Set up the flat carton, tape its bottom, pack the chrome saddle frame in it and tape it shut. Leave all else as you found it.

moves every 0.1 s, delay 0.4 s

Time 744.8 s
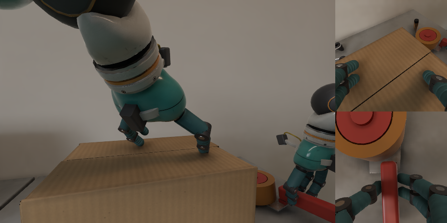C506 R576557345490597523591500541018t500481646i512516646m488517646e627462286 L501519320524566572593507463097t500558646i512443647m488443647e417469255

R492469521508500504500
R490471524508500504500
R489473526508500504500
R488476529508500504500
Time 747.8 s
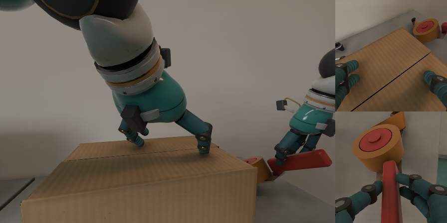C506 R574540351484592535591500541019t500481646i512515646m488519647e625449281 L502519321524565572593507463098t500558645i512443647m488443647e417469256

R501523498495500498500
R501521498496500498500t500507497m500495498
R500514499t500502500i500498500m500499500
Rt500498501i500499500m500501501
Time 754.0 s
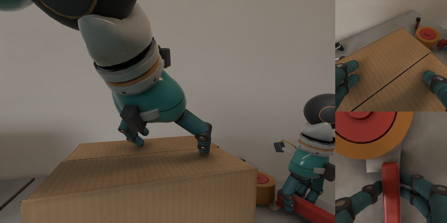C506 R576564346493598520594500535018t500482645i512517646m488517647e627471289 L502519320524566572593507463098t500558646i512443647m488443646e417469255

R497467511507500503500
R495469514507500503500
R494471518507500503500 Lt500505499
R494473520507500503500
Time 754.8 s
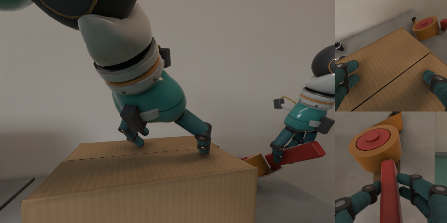C506 R573536355487591539594499534018t500481646i512516646m488518647e625450282 L502519320524566572593507463098t500558646i512443647m488443647e417469255

R492482526507500502500
R495489517504500502500
hold
hold
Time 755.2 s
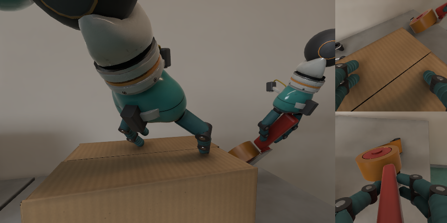C506 R569525365482586548594500535018t500481646i512516646m488518647e625450283 L502519320524566572593507463098t500558645i512443647m488443647e417469255

hold
Rt500518492i500492497m500485495
Rt500528485i500484493m500477490
Rt500533481i500479491m500473488
R500497502m500473487
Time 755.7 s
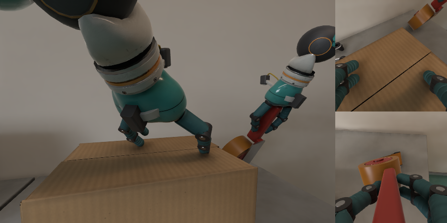C506 R567521370481583552594500535018t500482646i512516646m488518647e625454285 L502519320524566572593507463098t500558645i512443647m488443647e417469255

R498480508495501498500
R496461514490501496500t500531482i500479491e494528522
R494451516487500496500e485533533
R493449515487500496500
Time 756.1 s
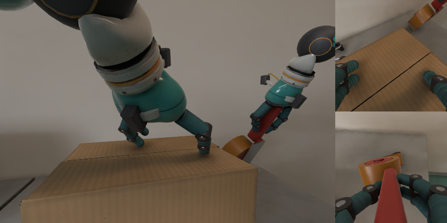C506 R567522370481583552594500535016t500483645i512515645m488518646e625454285 L502519320524566572593507463098t500558645i512443647m488443647e417469255

R491452507486500497500
R489453499487501499500
R485456488488502501500 Lm500499500
R483459480489502503500e480483512
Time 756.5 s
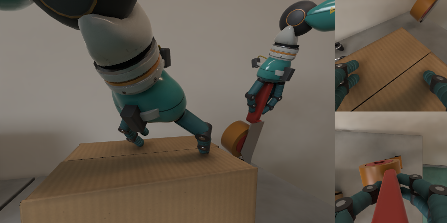C506 R566505375486591540594500534016t500483645i512515646m488517646e622464293 L501519320524566572593507463098t500558645i512443647m488443647e417469255

R481461476489503505500e486475505
R482461475489503505500e487474503
R482463475489503505500e487475502
R482463476489503505500e486473501
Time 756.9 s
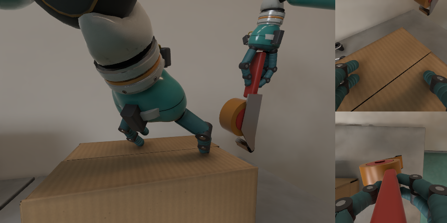C506 R561486372487597522594506532016t500483645i512515646m488517646e609467306 L502519320524566572593507463098t500558645i512443647m488443647e417469255

R479465478489503505500e484473501
R475471481489502505500e483475501 Lt500504500
R468478486493501504500e482476501
R462484490497501502500e480480502
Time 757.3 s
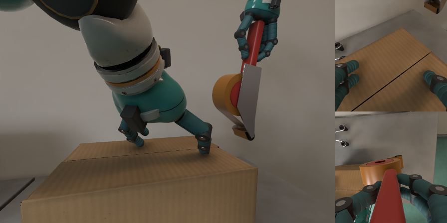C506 R553470360481598507595517526016t500483645i512515646m488517646e603457307 L502519320524566572593507463098t500558645i512443647m488443647e417469255

R457489494e476483504
R453496498
R451499500
R450499500
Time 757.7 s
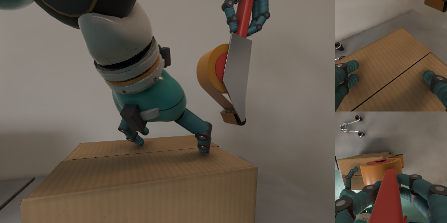C506 R540459352476597495594525521016t500483645i512515646m488517646e596445308 L502519320524566572593507463098t500558646i512443647m488443647e417469256

R450498499
R450498499
R451499497
R453499494
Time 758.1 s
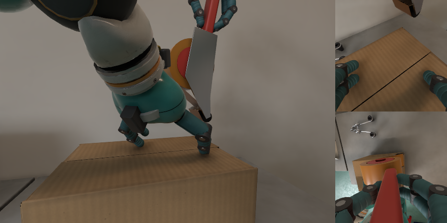C506 R520457350476597495595525521016t500483645i512515646m488517646e583441311 L502519320524566572593507463098t500558646i512443647m488443646e417469255

R455499488
R458499481501500500500
R461500474501500499500e477492495 Lt500504499
R463501470501500498500
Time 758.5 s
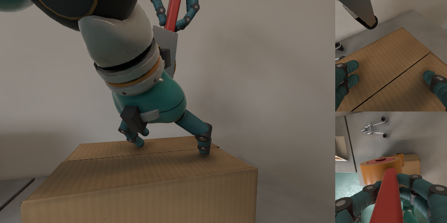C506 R501457349476597494595525521016t500483645i512515646m488517646e566439313 L502519320524566572593507463098t500558646i512443647m488443646e417469255

R464501468500500498500
R463501467500500498500 Lm500500501
R463501467500500498500
R464501467501500499500 Lt500504500
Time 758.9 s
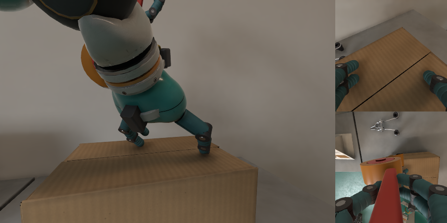C506 R480457339478597495595523521016t500483645i512515646m488517646e553436312 L502519320524566572593507463098t500558645i512443647m488443646e417469255

R464500467501500499500
R464501467500500498500
R464501467500500498500 Lm500500499
R467501469500500498500m500474489
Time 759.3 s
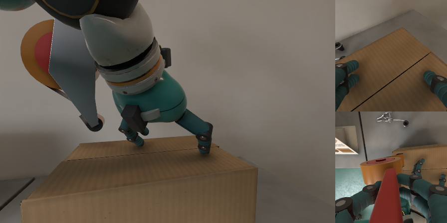C506 R464457324482598496596518521016t500483645i512515646m488517646e541434309 L502519320524566572593507463098t500558645i512443647m488443647e417469256

R480500481
Lt500503500
R501499502500500501500 Lm500500501
hold
